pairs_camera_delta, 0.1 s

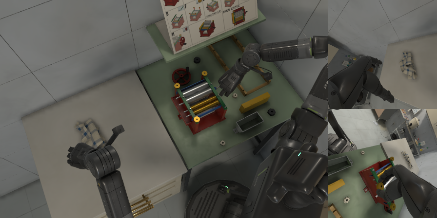R 282 -87 1283, 0 16 99, -64 76 -13, 19, tips 15 29 124, 24 62 125, 6 64 126, -10 43 57, -22 42 52. L -239 166 969, 3 42 91, 89 40 -22, 96, tips 15 12 123, 21 -106 124, 4 -106 125, -13 -107 122, -28 -104 102. Base. Camera 1329, -3 -42 -91

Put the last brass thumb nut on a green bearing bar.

R: position x=-9 y=+26 z=-18 rotation rx=-1.2 ry=-9.0 rz=-14.0 grip=-14 thumb thumb_x=+0 thumb_y=+4 thumb_z=-1 index index_x=+0 index_y=-1 index_z=+0 middle middle_x=+0 middle_y=-4 middle_z=-1 ring ring_x=+0 ring_y=+0 ring_z=+0 little little_x=+0 little_y=-1 little_z=+1 | L: position x=+0 y=+0 z=-1 rotation rx=+0.1 ry=+0.0 rz=+0.0 thumb thumb_x=+0 thumb_y=+0 thumb_z=+0 | base forward=+0 left=+0 turn_left=+0.0
